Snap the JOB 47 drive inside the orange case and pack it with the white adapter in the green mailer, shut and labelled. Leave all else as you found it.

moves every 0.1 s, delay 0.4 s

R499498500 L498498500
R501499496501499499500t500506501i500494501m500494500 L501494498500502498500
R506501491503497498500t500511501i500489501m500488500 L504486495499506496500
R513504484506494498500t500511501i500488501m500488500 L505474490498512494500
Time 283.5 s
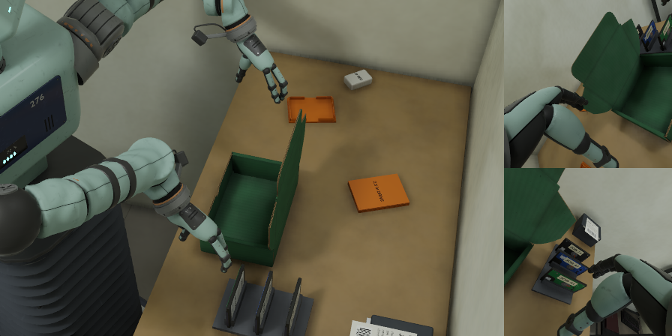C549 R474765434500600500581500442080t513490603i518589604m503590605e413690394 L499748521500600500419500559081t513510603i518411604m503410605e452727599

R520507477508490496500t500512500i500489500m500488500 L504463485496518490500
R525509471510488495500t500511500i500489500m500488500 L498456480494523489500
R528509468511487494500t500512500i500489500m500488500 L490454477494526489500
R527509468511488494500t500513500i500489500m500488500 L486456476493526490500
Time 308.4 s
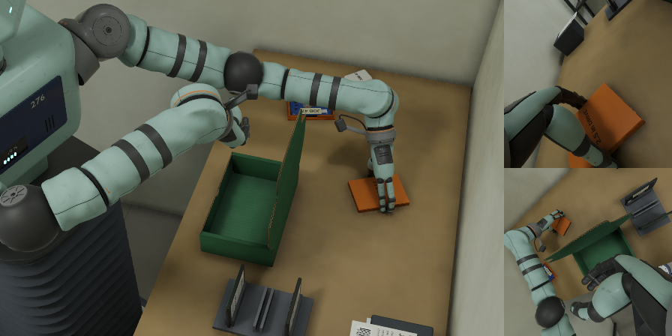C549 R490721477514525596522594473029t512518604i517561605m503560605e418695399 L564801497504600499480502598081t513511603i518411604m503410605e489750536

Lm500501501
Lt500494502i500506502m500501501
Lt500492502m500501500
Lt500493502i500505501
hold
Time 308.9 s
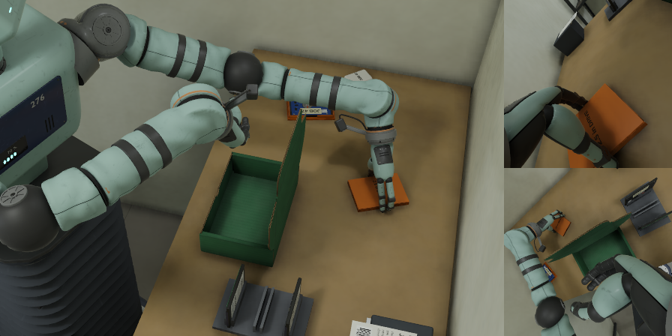C549 R490721477514525596522594473029t512518604i517561605m503560605e418695399 L564800497504600498480502598081t513511603i518412605m503415605e489750536

Lm500502500
hold
L498498500m500501500
L498491500
L498483501
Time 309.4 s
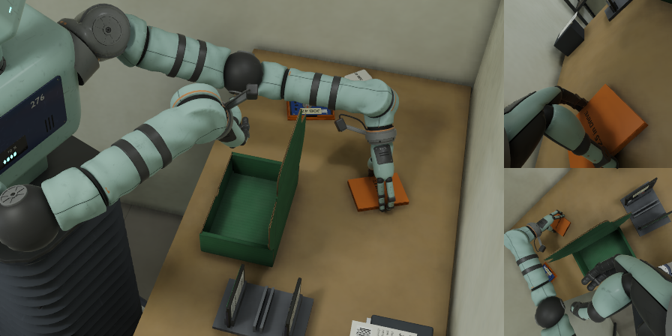C549 R490721477514525596522594473029t512518604i517561605m503560605e418695399 L564800497504600498480502598081t512510603i518415606m503416605e489750536

L495474505
L491469512500501500500
L485478527501502501500i500501500
L479491539502503502500
L477496544502504502500
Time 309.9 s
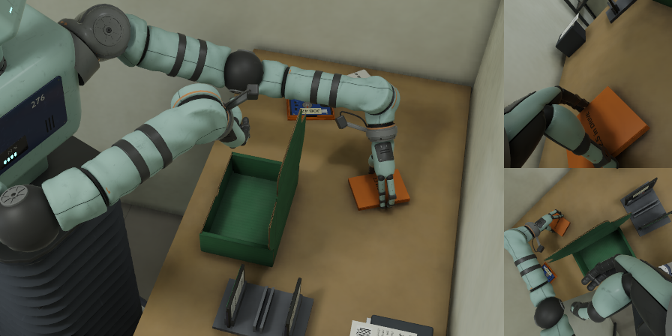C549 R490721477514525596522594473029t512518604i517561605m503560605e418695399 L564797498504600499480502598081t512511603i518416606m503416605e489750538

L477497545502504502500
L477497545502504503500
L477497544501504503500
L477497544501503502500
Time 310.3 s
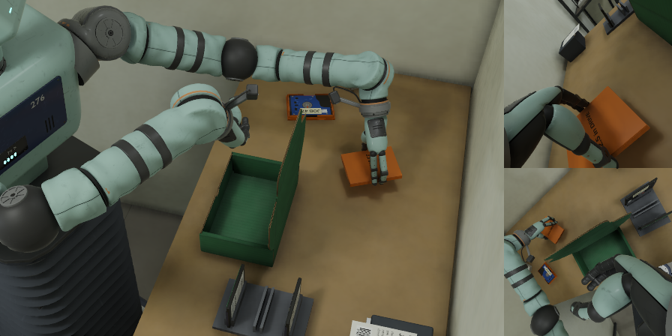C549 R490721477514525596522594473029t512518604i517561605m503560605e418695399 L557789511503600501483500599081t512511603i518416606m503416605e484752555

L476497545502503502500
L476497545502504503500
L477497544502504503500
L479497542502504502500
